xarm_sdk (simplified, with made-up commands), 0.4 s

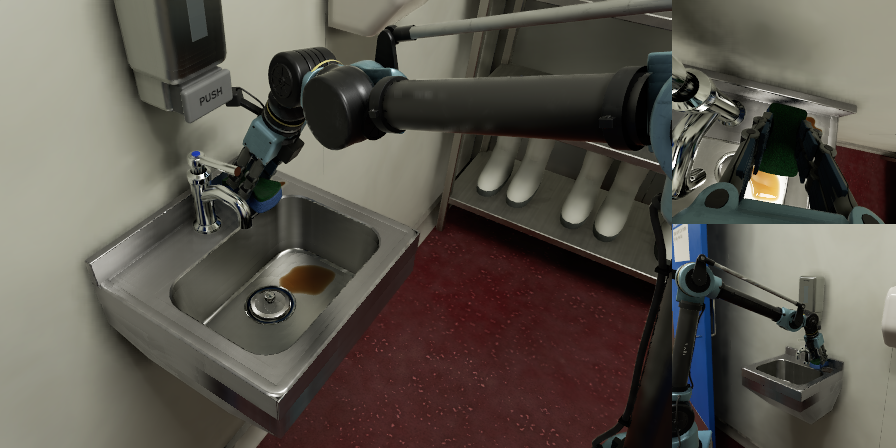R 905 328 910, 36 30 -88, 64 -76 0, 41. Camera 118 421 1482, 72 -23 -65, -28 -96 3
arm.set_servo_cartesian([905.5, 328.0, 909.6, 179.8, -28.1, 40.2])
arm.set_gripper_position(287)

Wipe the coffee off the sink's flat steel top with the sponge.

arm.set_servo_cartesian([914.6, 335.5, 889.9, 179.8, -28.1, 40.2])
arm.set_gripper_position(281)
